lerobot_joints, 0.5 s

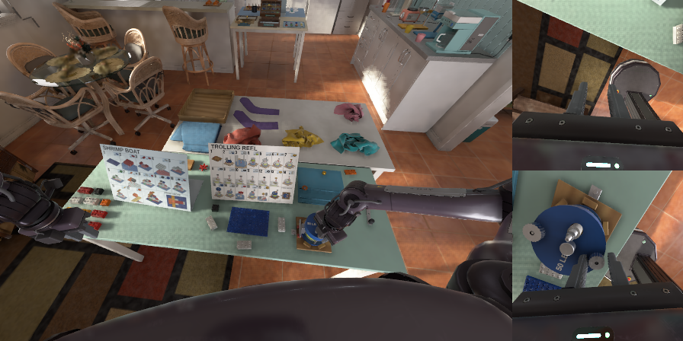R joints 61 68 -106 110 -51 -24 19, 319 -298 133, 0 0 -100, -96 -29 0, 31. L joints 96 90 -104 108 -82 -3 -69, 369 450 323, 0 0 -100, 4 -100 0, 31. Torso joints 930. Base. Camera 128 -10 854, 60 -9 -79, -15 -99 0
{"right_j1.pos": 61.0, "right_j2.pos": 67.7, "right_j3.pos": -106.0, "right_j4.pos": 109.8, "right_j5.pos": -51.4, "right_j6.pos": -23.7, "right_j7.pos": 18.5, "right_grip.pos": 28, "left_j1.pos": 95.6, "left_j2.pos": 89.5, "left_j3.pos": -104.0, "left_j4.pos": 108.3, "left_j5.pos": -81.7, "left_j6.pos": -2.9, "left_j7.pos": -69.0, "left_grip.pos": 28, "t1.pos": 930.3, "forward.pos": 0.0, "left.pos": 0.0, "turn_left.pos": 0.0}

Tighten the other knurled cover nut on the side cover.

{"right_j1.pos": 67.7, "right_j2.pos": 66.8, "right_j3.pos": -114.2, "right_j4.pos": 110.1, "right_j5.pos": -49.1, "right_j6.pos": -22.4, "right_j7.pos": -44.0, "right_grip.pos": 28, "left_j1.pos": 95.6, "left_j2.pos": 89.5, "left_j3.pos": -104.0, "left_j4.pos": 108.3, "left_j5.pos": -81.7, "left_j6.pos": -2.8, "left_j7.pos": -69.0, "left_grip.pos": 28, "t1.pos": 930.1, "forward.pos": 0.0, "left.pos": -0.1, "turn_left.pos": 0.0}
